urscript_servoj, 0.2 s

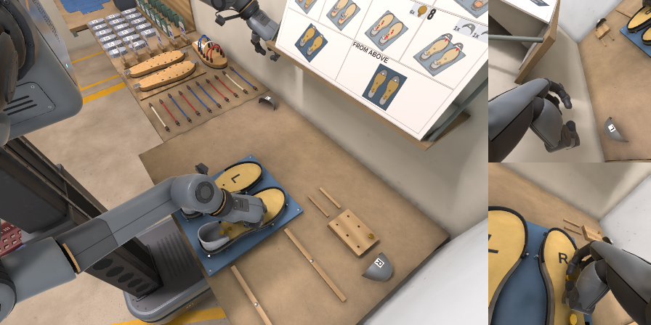R joints -38 26 -21 115 -24 -49 64, 329 -308 883, 0 0 -100, 89 -45 0, 2, tips 17 32 107, 25 57 109, 6 44 67, -13 41 60. L joints 65 50 -79 90 78 -32 -18, 653 78 1057, 21 5 -98, -37 93 -3, 12, tips 17 -26 107, 26 -66 109, 6 -44 75, -13 -40 66. Torso joints 860. Base. Camera 199 -577 1529, 27 54 -79, 86 -51 -6
servoj([-0.6586, 0.4537, -0.3646, 2.0096, -0.4213, -0.8473, 1.1113]) # right
rq_move(251) # right
set_thumb([0.017, 0.032, 0.107]) # right
set_index([0.025, 0.057, 0.109]) # right
set_middle([0.006, 0.044, 0.067]) # right
set_ring([-0.013, 0.041, 0.060]) # right
servoj([1.1273, 0.8809, -1.3802, 1.5756, 1.3600, -0.5619, -0.3056]) # left
rq_move(223) # left
set_thumb([0.017, -0.026, 0.107]) # left
set_index([0.026, -0.066, 0.109]) # left
set_middle([0.006, -0.044, 0.075]) # left
set_ring([-0.013, -0.040, 0.066]) # left
set_torso([0.860])
set_base([0.000, 0.000, 0.0000])

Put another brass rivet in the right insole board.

servoj([-0.6556, 0.4518, -0.3669, 2.0077, -0.4264, -0.8541, 1.1099]) # right
rq_move(247) # right
servoj([1.1275, 0.8803, -1.3802, 1.5747, 1.3605, -0.5620, -0.3062]) # left
rq_move(222) # left
set_thumb([0.017, -0.027, 0.107]) # left
set_index([0.026, -0.067, 0.109]) # left
